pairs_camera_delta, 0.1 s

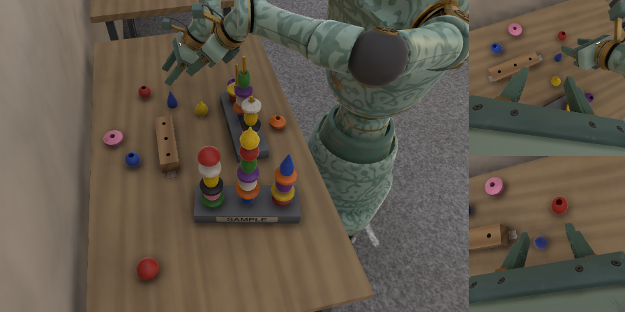R -202 -250 1128, -61 60 51, -24 -76 61, 59. L -89 -233 920, -58 28 77, 41 -71 57, 60. Base. Camera 826, 0 -62 -78

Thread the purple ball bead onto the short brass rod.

R: position x=-43 y=+8 z=+29 rotation rx=-0.5 ry=+0.0 rz=+0.9 | L: position x=+18 y=-30 z=+45 rotation rx=+0.0 ry=-2.1 rz=-2.7 | base forward=+0 left=+0 turn_left=+0.0
